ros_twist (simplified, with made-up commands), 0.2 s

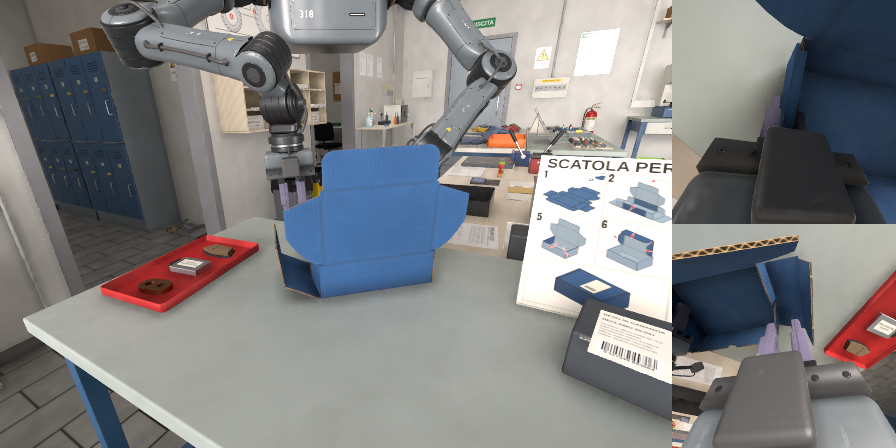R 392 -164 175, 0 3 -100, 0 -100 -3, 22. L 411 116 24, 43 0 -90, 0 -100 0, 13. Base. Camera 1039 -203 377, -92 18 -35, 20 98 -4

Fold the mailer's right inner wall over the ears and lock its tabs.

right_twist: {linear: {x: -0.003, y: -0.005, z: 0.012}, angular: {x: 0.01, y: -0.02, z: 0.00}}
right_gripper: {position: 0.025}
left_twist: {linear: {x: 0.000, y: 0.000, z: 0.000}, angular: {x: 0.00, y: 0.00, z: 0.00}}
left_gripper: {position: 0.004}
cmd_vel: {linear: {x: 0.000, y: 0.000}, angular: {z: 0.00}}
